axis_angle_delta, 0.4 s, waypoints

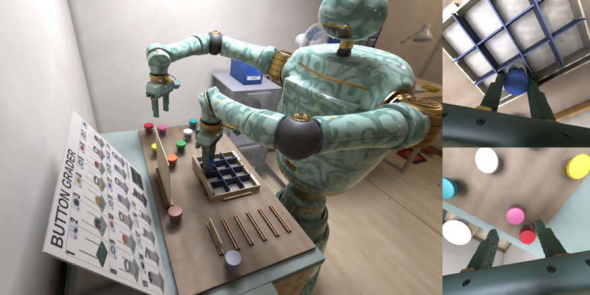R 515 -401 130, 0 0 -100, 76 65 0, 58. L 438 -101 75, 0 0 -100, 75 66 0, 37. Base. Camera 729 470 552, -42 -72 -55, -89 45 9

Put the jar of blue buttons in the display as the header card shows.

right position: 0.0 0.0 0.0
left position: 0.0 0.0 -1.0; rotation: -0.42 -0.59 0.69 0.1; gripper: 5.2
base: 0.0 0.0 0.0
